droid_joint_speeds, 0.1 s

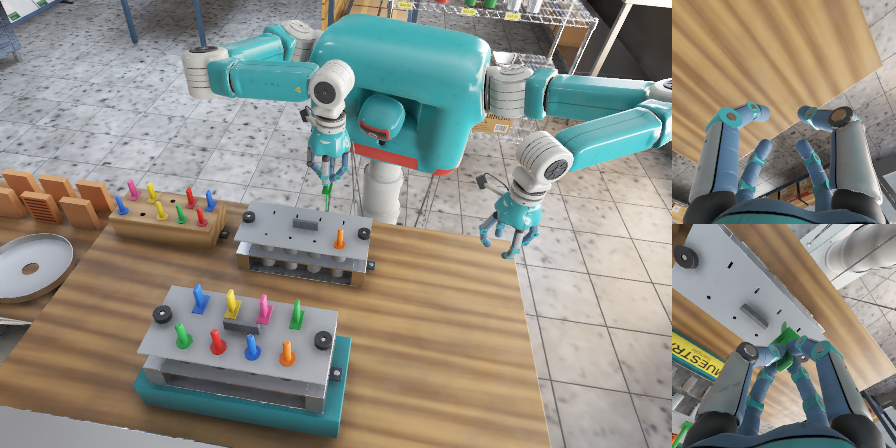R joints 94 34 -63 105 100 -99 -11, 378 -45 230, 0 0 -100, -21 98 0, 1, tips 0 -7 121, 12 0 122, 0 8 121, -12 0 122. L joints 95 89 -88 125 -76 80 -108, 369 340 183, 0 0 -100, -95 -33 0, 43, tips 0 28 123, 28 0 123, 0 -28 123, -29 0 123. Torso joints 412. Camera 1059 209 810, -67 -23 -70, -36 93 5

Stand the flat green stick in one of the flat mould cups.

[-0.03, -0.33, -0.15, -0.14, -0.19, 0.14, 0.12, 1.00, 0.000, 0.000, 0.000, 0.000, 0.000, 0.000, 0.000, 0.000, 0.000, 0.000, 0.000, 0.000, 0.00, -0.01, 0.00, 0.00, 0.00, 0.00, 0.01, 0.66, 0.000, 0.000, 0.000, 0.000, 0.000, 0.000, 0.000, 0.000, 0.000, 0.000, 0.000, 0.000, 0.000]
